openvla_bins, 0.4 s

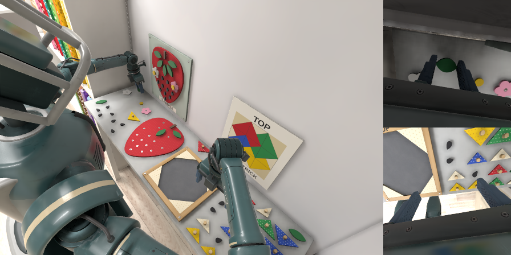R 68 203 624, -9 70 70, 72 54 -45, 110. L -314 -235 1200, 5 64 77, 59 60 -54, 39. Base. Camera 742, 9 -71 -70

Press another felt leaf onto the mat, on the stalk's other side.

128 128 128 128 128 128 255 169 160 77 130 124 125 67 128 128 128
